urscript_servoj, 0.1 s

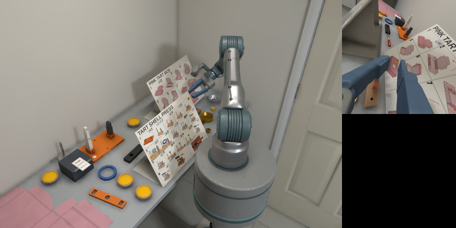R joints 78 61 76 48 89 17, 327 -496 168, 63 62 -47, 77 -58 27, 24. Torso joints 310. Base. Camera -8 939 1119, 24 -76 -60, -96 -30 0
servoj([1.3594, 1.0725, 1.3197, 0.8453, 1.5452, 0.2978])
rq_move(188)
set_torso([0.310])
set_base([0.000, 0.000, 0.0000])

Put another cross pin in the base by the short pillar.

servoj([1.4449, 1.2092, 1.2348, 0.9201, 1.5967, 0.4038])
